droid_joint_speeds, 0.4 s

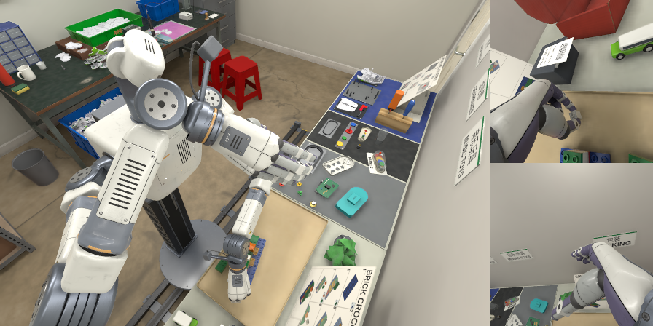R joints 112 29 -53 105 -105 88 -71, 485 6 724, 21 76 -62, 97 -24 4, 96, tips 15 -12 123, 21 106 124, 4 106 125, -13 107 122, -28 104 102. L joints 45 9 -84 86 27 -53 32, 451 -142 36, 0 0 -100, -61 79 0, 3, tips 15 -33 124, 17 -58 125, 6 -44 69, -10 -40 61, -21 -40 55. Torso joints 806. Base. Camera 610 -297 1052, -37 53 -77, 82 57 0

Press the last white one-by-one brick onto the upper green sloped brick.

[0.00, -0.01, 0.00, -0.01, 0.00, 0.00, 0.00, 0.00, 0.000, 0.000, 0.000, 0.000, 0.000, 0.000, 0.000, 0.000, 0.000, 0.000, 0.000, 0.000, 0.000, 0.000, 0.000, 0.23, 0.27, 0.08, 0.55, 0.35, -0.24, -0.18, 1.00, 0.000, 0.000, 0.000, 0.000, 0.000, 0.000, 0.000, 0.000, -0.008, 0.000, -0.002, -0.008, -0.002, -0.002, -0.006, -0.002, 0.000, 0.000, 0.000]
